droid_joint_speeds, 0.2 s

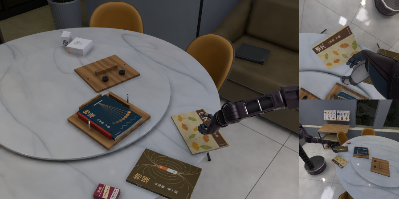R joints 31 95 -60 82 59 -45 -105, 352 -683 130, 42 -86 -30, -13 27 -96, 34, tips 13 16 105, 18 63 106, 3 63 105, -11 63 102, -23 65 92. Torso joints 658. Base. Camera 752 220 1020, -14 -76 -63, -99 17 2

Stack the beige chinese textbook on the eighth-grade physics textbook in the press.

[0.00, -0.01, 0.00, -0.03, 0.02, 0.02, -0.02, 0.57, 0.000, 0.000, 0.000, 0.000, 0.000, 0.000, 0.000, 0.000, 0.000, 0.000, 0.000, 0.000, 0.000, 0.000, 0.000, 0.000, -0.009, 0.119, -0.17]
